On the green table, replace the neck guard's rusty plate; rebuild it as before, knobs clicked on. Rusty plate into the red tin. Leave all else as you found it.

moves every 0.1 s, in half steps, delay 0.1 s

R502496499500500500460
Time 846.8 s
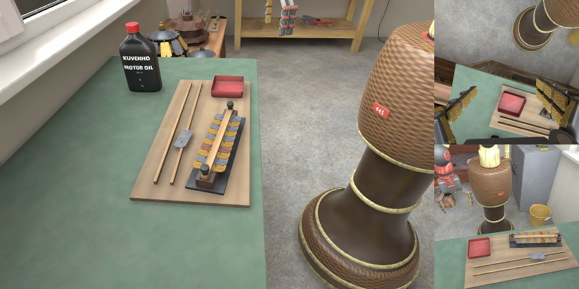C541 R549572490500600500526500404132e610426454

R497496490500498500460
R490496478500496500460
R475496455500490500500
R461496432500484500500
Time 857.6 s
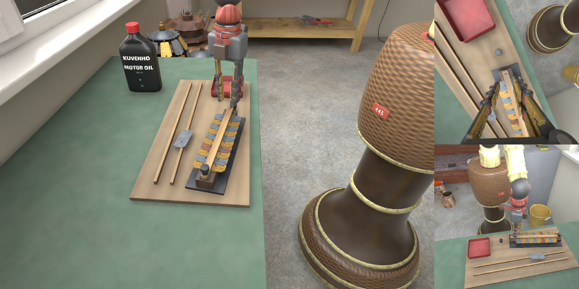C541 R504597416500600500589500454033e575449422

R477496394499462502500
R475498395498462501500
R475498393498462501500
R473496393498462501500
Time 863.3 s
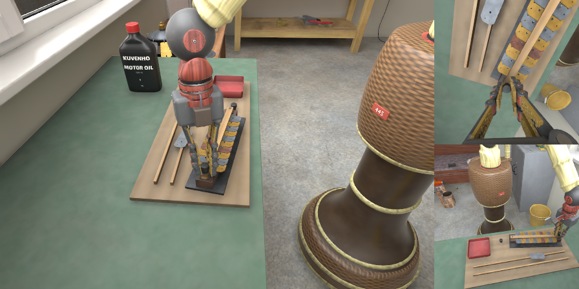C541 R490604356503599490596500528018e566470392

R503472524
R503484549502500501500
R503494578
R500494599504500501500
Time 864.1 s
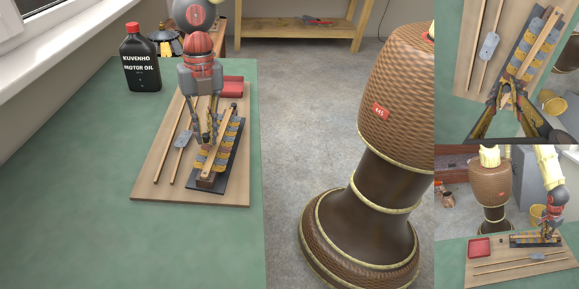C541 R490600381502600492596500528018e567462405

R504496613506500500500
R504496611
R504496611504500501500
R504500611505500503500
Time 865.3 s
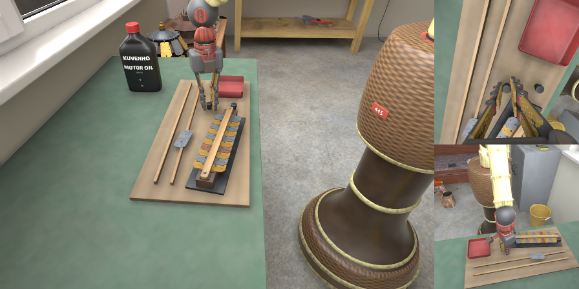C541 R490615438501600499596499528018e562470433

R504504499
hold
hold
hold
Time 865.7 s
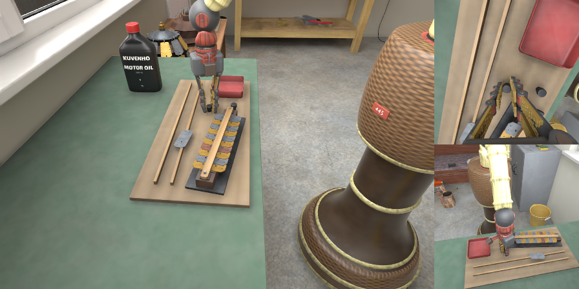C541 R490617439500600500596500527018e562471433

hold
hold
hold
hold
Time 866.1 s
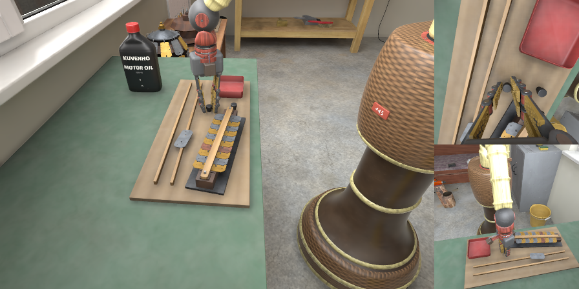C541 R490617439500600500596500527027e562471433

hold
R504486499
R504464499
R503432497
R506414492500502500500
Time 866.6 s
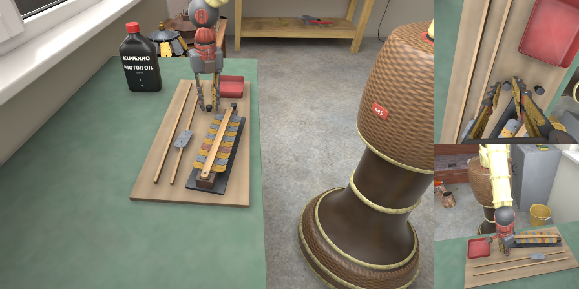C541 R490613439500600499596500527029e563469433

R510424475500510500500
R516450454500518500500
R524478429502528499500
R529490415502536499500
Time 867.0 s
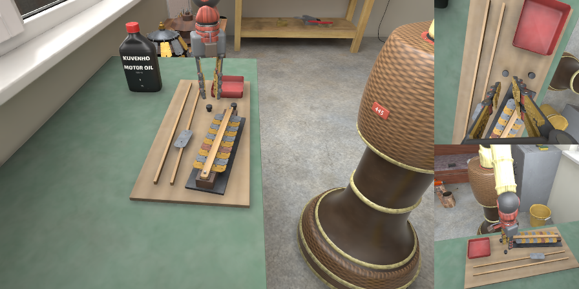C541 R492600433499600500598501519029e568459430

R532496406499540498500
R533496408498540501500
R530498415498536501500
R527498426500532500500
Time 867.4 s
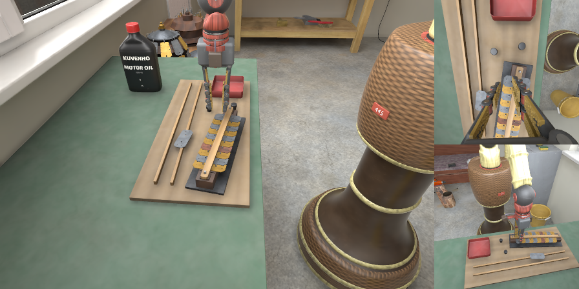C541 R498600414499600500600501492029e571455421

R520500445499524498500
R515506463499516498500
R508512483498508501500
R503514495
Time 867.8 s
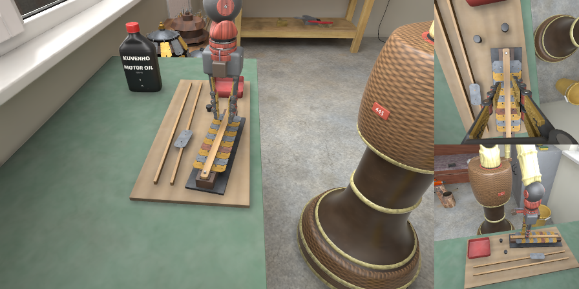C541 R502601404500600501597500477029e572454414

R502508501
hold
R502498501
hold
hold
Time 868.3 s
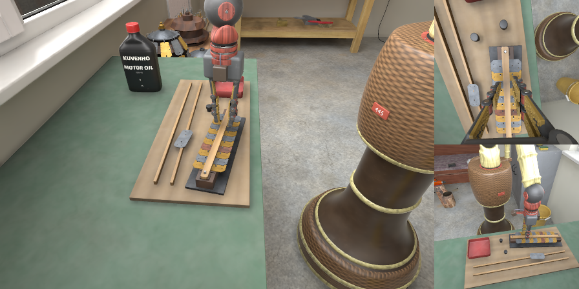C541 R502603403500600500597500476029e572455413

hold
R502504499
R502512499
R502516499
R501510502
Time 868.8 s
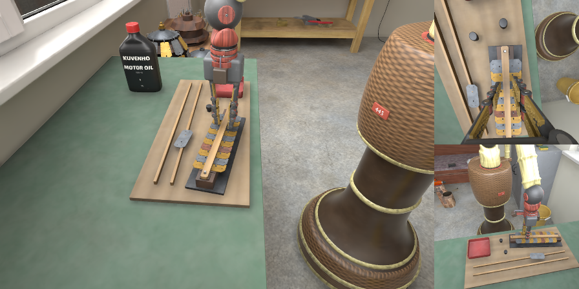C541 R502605403500600500597500476029e571457413

R502502501
hold
R504500501500502500490
R502500501499502498490
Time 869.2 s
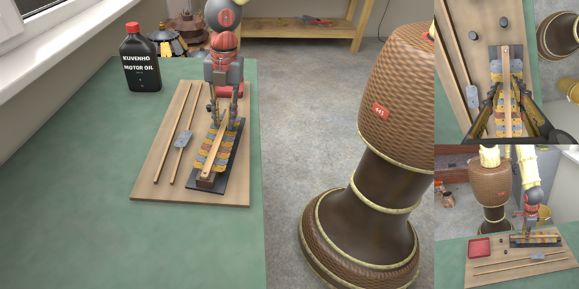C541 R502606403499600500597501476029e571457413

R502500501499500498490
hold
R504500501
R504500501500500500473
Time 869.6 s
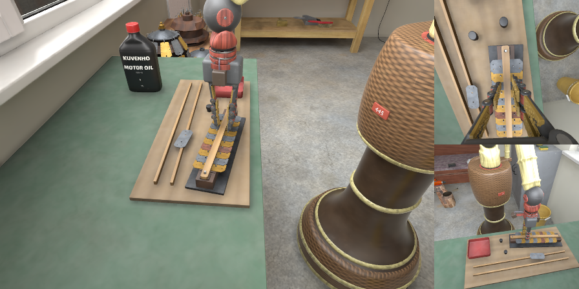C541 R501606403500600499597500476025e570458413

hold
hold
hold
hold
hold
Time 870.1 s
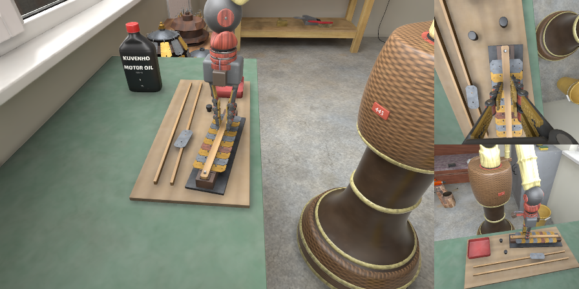C541 R502606403500600500597500476018e570458413

hold
hold
hold
hold
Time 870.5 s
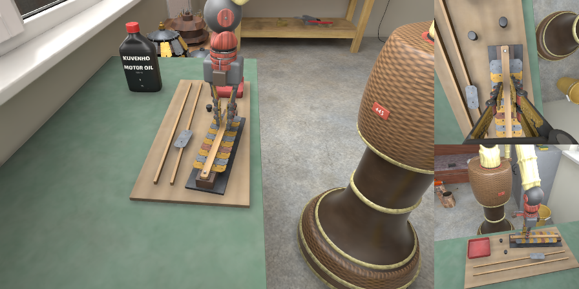C541 R502606403500600500597500476017e570458413

hold
hold
hold
R502482501
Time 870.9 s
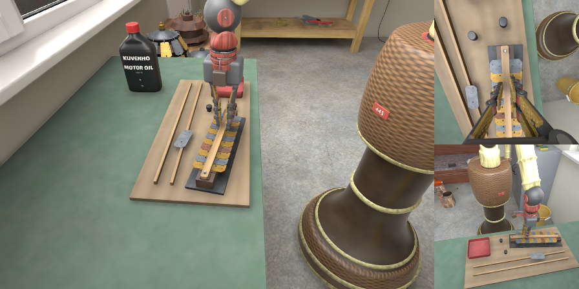C541 R502606403500600499597500476016e570458413

R502464501
R501456498
R501464487
R498478463500498500500
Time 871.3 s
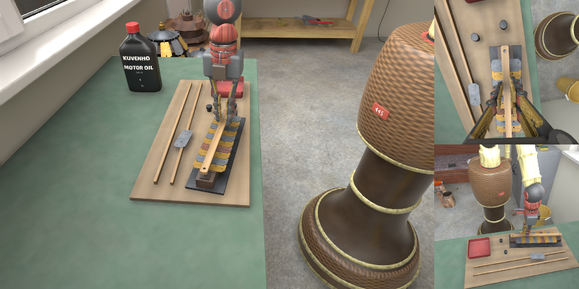C541 R502601403500600499597500476016e573454413

R493488436500496500500
R490496410500494500500
R489498393500494500500
R491498386500494500500
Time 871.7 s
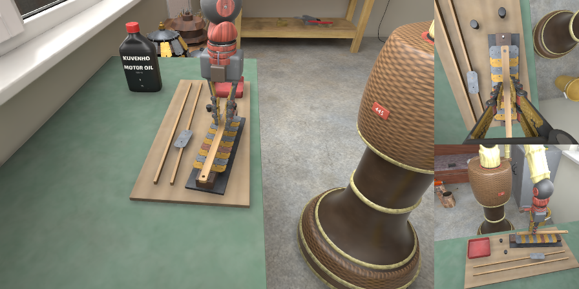C541 R501599392500600500598500478016e573455407

R491496386
R489496387498494501500
R488496389498494501500
R490498389498494501500
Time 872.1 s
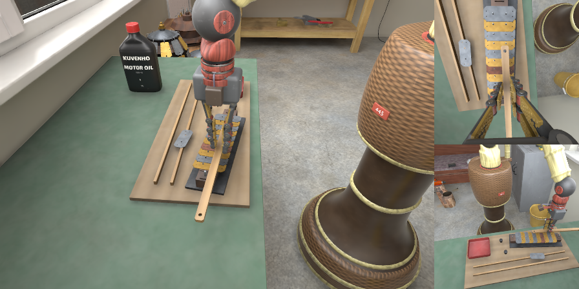C541 R498599368500600501598500482016e572459394

R490496389498494501500
R490498389498494501500
R488500389499494502500
R489516391498494501500
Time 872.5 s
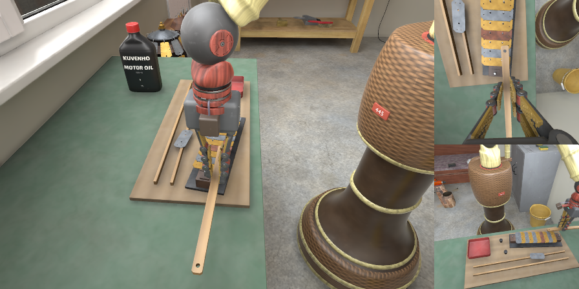C541 R496599345501600501599500486016e572466382

R490532395498494501500
R492558411
R495572429499496502500
R498570455
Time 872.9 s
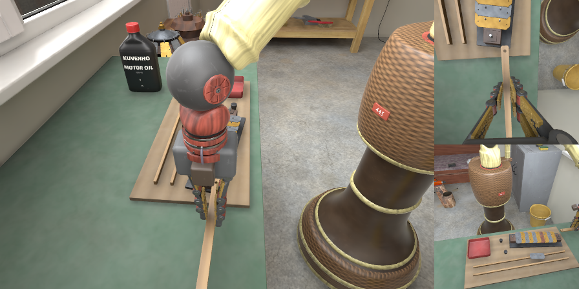C541 R494606323501600501599499490016e570481370

R499554475
R500532494
R502518501
R501504504498500501500
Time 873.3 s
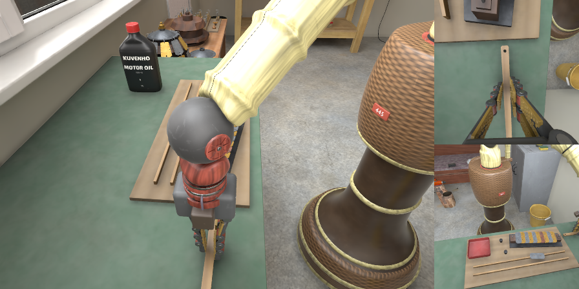C541 R494618316500600501600500491016e569493366

R501500504
hold
hold
hold
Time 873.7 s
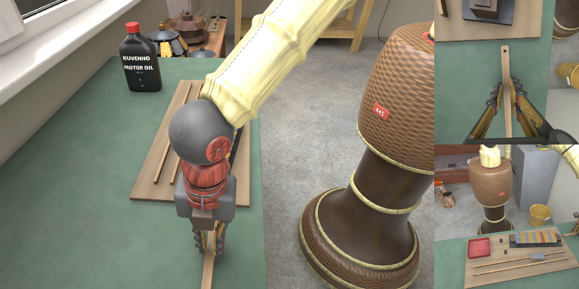C541 R494619316500600500600500491016e569494366

R504500505500500500512
hold
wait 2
R503498503
hold
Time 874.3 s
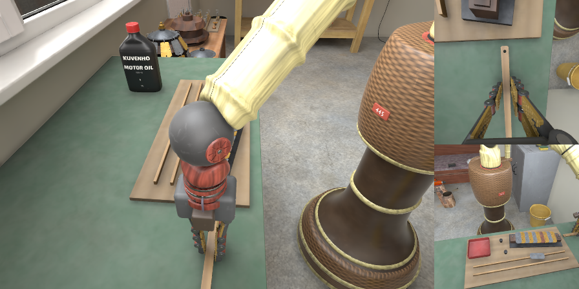C541 R494620316500600500600500491024e569494366

hold
hold
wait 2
R502480506500500500540
R503462512500500500540
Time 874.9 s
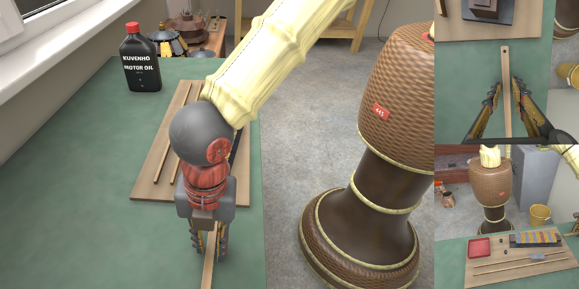C541 R494620316500600500600500491028e569494366

R504430530498502501540
R511414553498502501540
R512414580498504501540
R515434598499504498540
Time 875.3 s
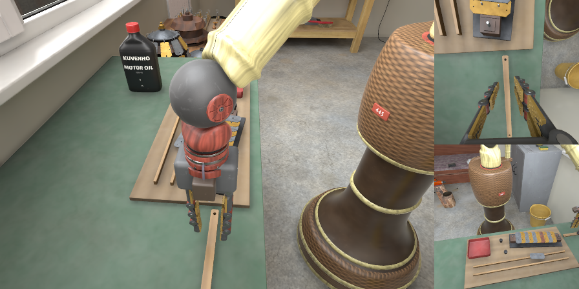C541 R495606323499600499599501490042e570482370

R515464606499504498540
R513484606500504500534
R515496606500504500500
R514494604498504501500
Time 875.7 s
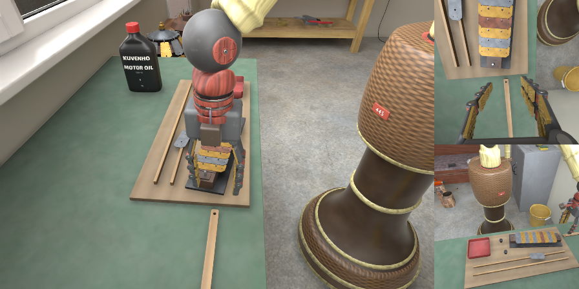C541 R497600344499600498599501487073e572467381

R517494605498504499500
R517496607499506498500
R515496608500506500500
R517498605500504500500
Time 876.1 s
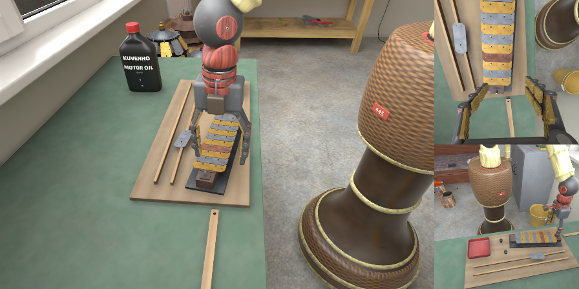C541 R499600365499600497599500483089e573460393

R515496606498504501500
R515496606
R515496606500504500500
R515496606500506500500
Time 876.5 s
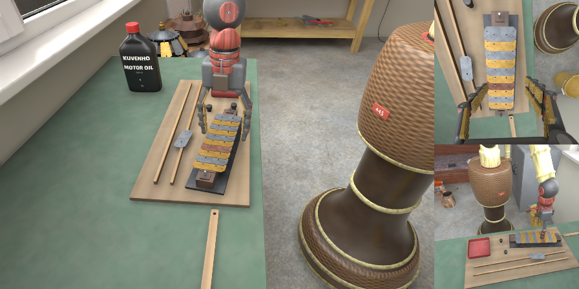C541 R502600386499600495598500481089e574455405

R517498605
R516498602500504500500
R512498590498504501500
R511500578
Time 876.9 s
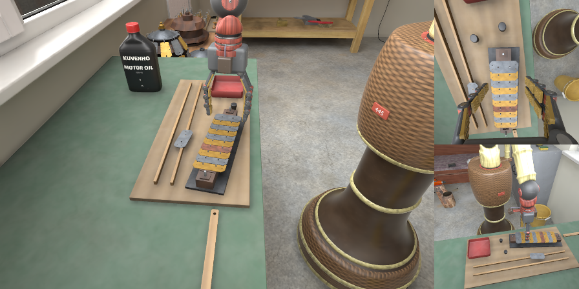C541 R504600407498600494598500478089e575452416

R510514558500502500500
R508526537502502499500
R505528517
R502522506
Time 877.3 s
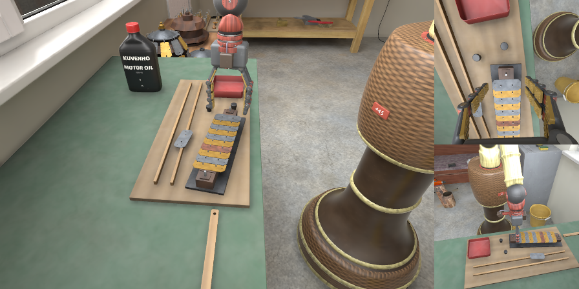C541 R506604418499600494597500476089e574453423

hold
R504500499
hold
hold
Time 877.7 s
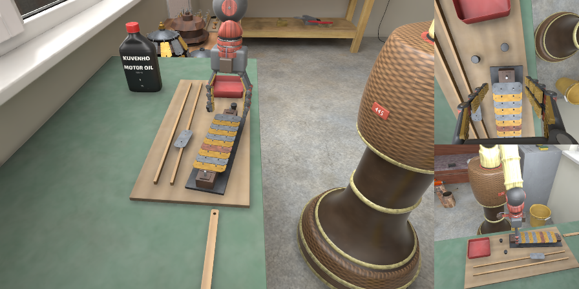C541 R505606418499600494597500476089e573455424

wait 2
R502498499
R501498498
hold
R501496498
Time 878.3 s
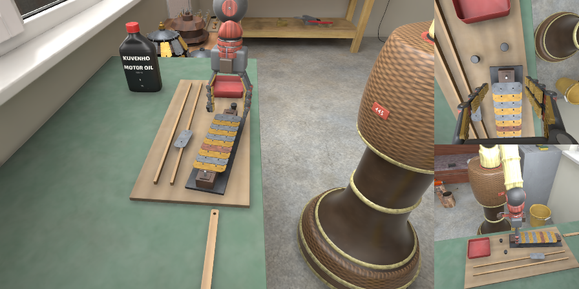C541 R505606418498600494597500476089e573455424

hold
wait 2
R504506499
R504516499
R504518499
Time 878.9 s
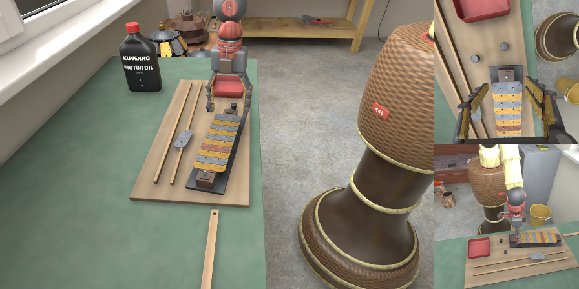C541 R505607418498600494597500476089e572456423

R502512499
hold
hold
hold
